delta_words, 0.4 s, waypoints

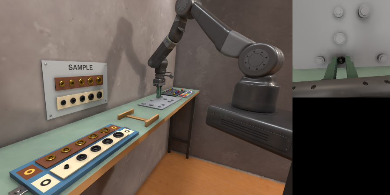R 99 216 1059, 0 100 0, -46 0 -89, 19. Base. Camera 244, 1 22 98, 100 -5 0

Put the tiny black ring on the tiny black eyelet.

R left 2 up 16 near 5 tipaway 0 close 19 B500500500
